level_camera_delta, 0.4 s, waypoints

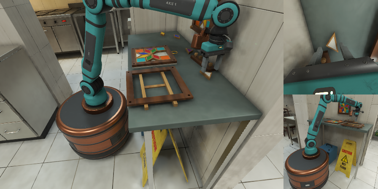R 297 332 578, 0 100 0, -97 0 -24, 56. Camera 1232, -4 63 78, 100 6 0

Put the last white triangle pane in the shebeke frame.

R499518499500499500500
